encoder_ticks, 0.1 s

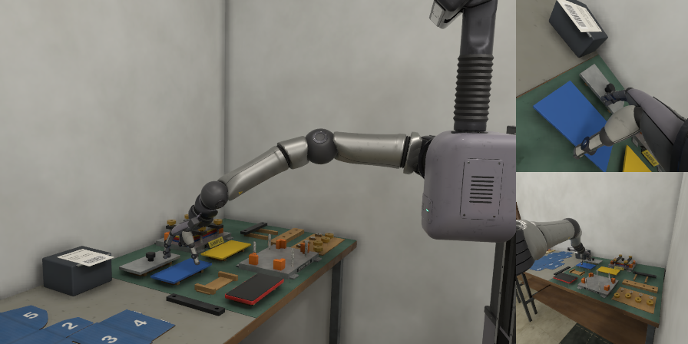R joints 98 10 38 47 95 41 -109, 699 -139 901, -1 0 -100, 92 -39 0, 81, tips 13 -10 103, 20 89 104, 5 90 105, -8 34 55. Torso joints 809. Base. Camera 361 1003 1307, 12 -98 -15, -99 -13 2
3163,2163,2477,2588,3125,2517,803,81,13,-10,103,20,89,104,5,90,105,-8,34,55,809,0,0,2048

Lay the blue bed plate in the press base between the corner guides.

3139,2158,2476,2571,3120,2504,803,81,13,-10,104,20,89,104,6,90,105,-8,34,56,809,0,0,2048
